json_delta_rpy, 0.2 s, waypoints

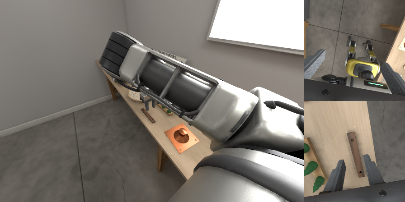R 494 -306 933, 0 0 -100, 1 100 0, 36. L 305 152 1414, 0 0 -100, 0 -100 0, 110. Base. Head -35 40. Camera 110 -49 1371, 63 -44 -64, -57 -82 0

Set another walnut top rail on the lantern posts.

{"right": {"position": {"x": 0.4, "y": -0.2, "z": -26.4}, "rotation": {"roll": 0.0, "pitch": -0.2, "yaw": 0.0}}, "left": {"position": {"x": -0.1, "y": 0.1, "z": -0.1}}}
